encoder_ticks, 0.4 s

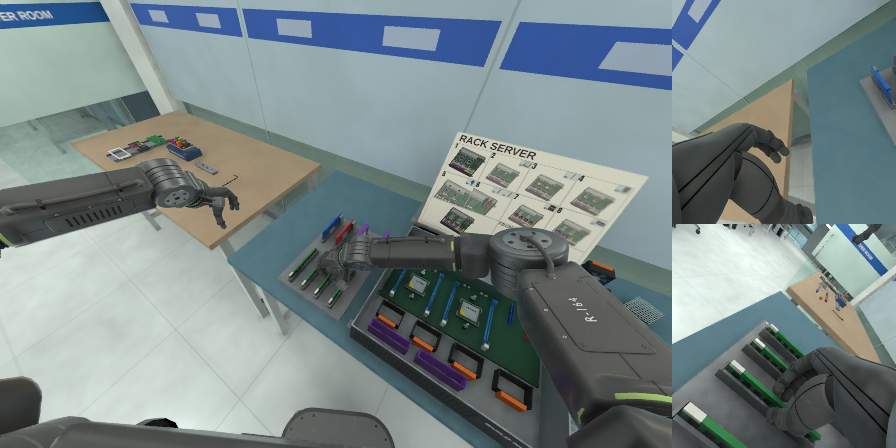R joints 75 18 -110 87 57 -31 28, 492 59 33, 0 0 -100, 50 87 0, 14, tips 13 26 105, 20 52 105, 5 53 105, -8 34 56, -17 33 50. L joints 108 70 -118 108 64 -50 50, 546 331 216, 0 0 -100, -100 -1 0, 58, tips 13 -4 105, 20 -75 105, 6 -74 105, -8 -34 56, -18 -33 50. Torso joints 772. Base. Camera 135 8 637, 69 5 -72, 8 -100 0
2899,2251,801,3041,2700,1694,2363,14,13,26,105,20,52,105,5,53,105,-8,34,56,-17,33,50,3280,2841,705,3278,2780,1480,2617,58,13,-4,105,20,-75,105,6,-74,105,-8,-34,56,-18,-33,50,772,0,0,2048

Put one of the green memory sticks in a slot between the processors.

2893,2250,800,3035,2694,1703,2360,11,13,29,105,20,50,105,5,50,105,-8,33,55,-17,33,50,3280,2841,705,3278,2780,1480,2617,58,13,-4,105,20,-75,105,6,-74,105,-8,-34,56,-18,-33,50,772,0,0,2048
